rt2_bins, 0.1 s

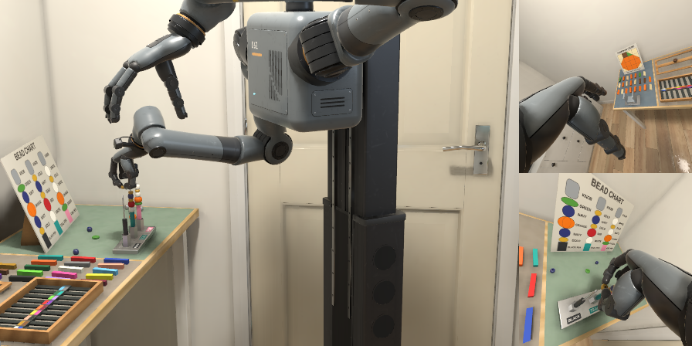R 387 -392 172, 3 -5 -100, 30 -95 6, 1, tips 17 33 107, 25 56 109, 6 45 66, -13 41 58. L 464 275 470, 6 -1 -100, -100 0 -6, 96, tips 17 13 122, 29 -106 123, 6 -107 125, -18 -107 121. Base. Camera 723 1416 639, -36 -90 -23, -93 38 -2

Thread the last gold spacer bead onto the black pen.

0 129 129 125 128 128 128 255 128 128 128 128 128 128 128 128 128 128 128 128 128 128 128 128 128 128 0 128 128 128 128 128 128 128 128 128 128 128 128 128 128 128
